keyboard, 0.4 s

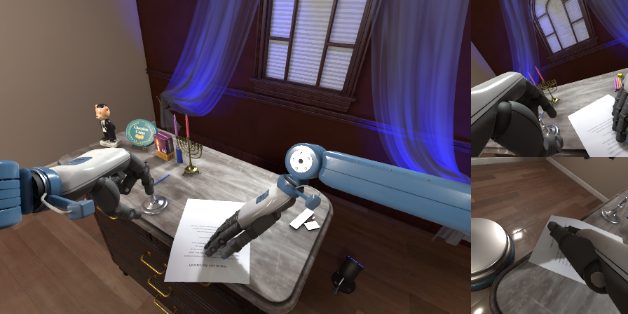R 89 544 370, 17 95 -28, -97 21 13, 42, tips 79 148 106, 38 204 137, 6 217 145, -25 205 139, -57 175 121. L -203 375 394, 24 92 31, -10 34 -93, 19, tips 21 -38 177, 31 -96 178, 1 -62 105, -15 -57 94, -31 -56 85. Camera 567, 2 54 84, 100 -3 0

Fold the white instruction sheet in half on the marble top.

R> d1 r11 w1 x2 middle -1 1 0 L> d8 f7 s5 z5 thumb 0 4 0 index 0 -3 0
